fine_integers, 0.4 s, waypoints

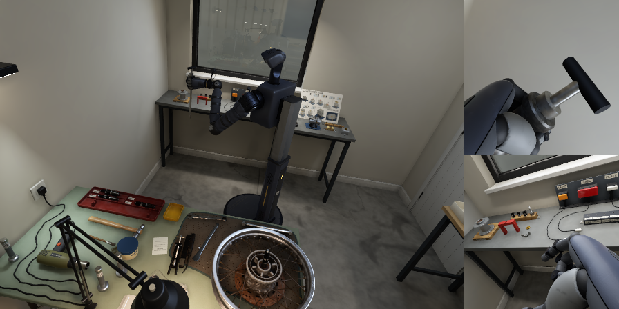R 480 -200 333, 71 41 -58, 50 -87 0, 49, tips 15 3 124, 15 91 125, 6 44 74, -10 40 66, -21 39 59. L 615 236 580, 100 -9 -1, -9 -100 3, 0, tips 15 -43 120, 19 -53 123, 5 -50 120, -11 -51 118, -27 -67 108. Base. Camera -786 1490 1157, 50 -68 -54, -76 -64 11
48006,-20029,33335,-25086,-6703,-12988,4917,1526,303,12432,1522,9059,12529,612,4382,7392,-1006,4005,6576,-2121,3924,5948,61487,23622,58017,21703,-617,21477,0,1513,-4252,12036,1929,-5301,12283,477,-4982,11998,-1120,-5068,11808,-2716,-6661,10845,0,0,0

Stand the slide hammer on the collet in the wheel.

47854,-19928,33470,-25081,-6709,-13023,4924,1501,321,12437,1507,8985,12482,614,4362,7381,-1013,3995,6569,-2086,3930,5957,61104,23843,58375,21872,-658,21347,0,1877,-7103,10504,1958,-3996,11790,482,-4886,11944,-1140,-4914,11784,-3084,-6231,10765,-7815,-801,2139
